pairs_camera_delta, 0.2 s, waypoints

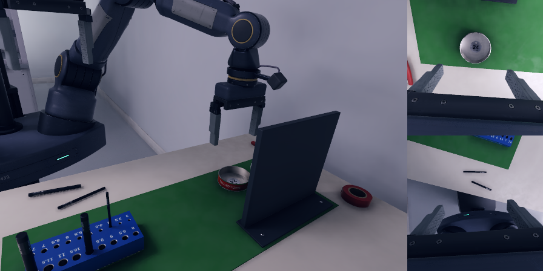R -256 -131 425, -7 91 42, -59 30 -75, 110. L 73 -3 581, -7 91 41, -83 18 -54, 110. Camera 1211, 7 -91 -42

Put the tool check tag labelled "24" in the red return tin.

done
